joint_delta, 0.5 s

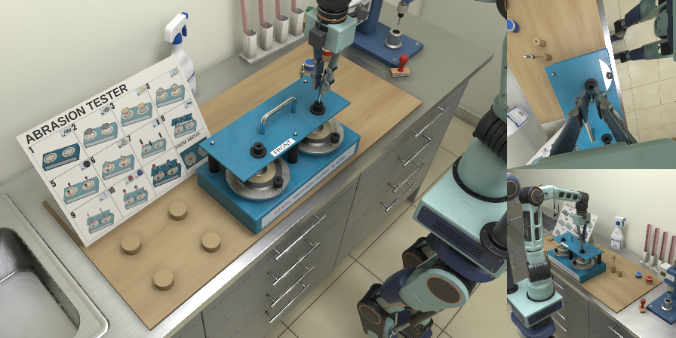R joints -73 16 -63 103 15 70 96, 431 140 263, 0 -1 -100, -100 1 0, 15. Torso joints 426. Base. Camera -91 887 1002, 46 -46 -76, -70 -72 1

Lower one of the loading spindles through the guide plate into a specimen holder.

R507509507510509487493485 B500500500
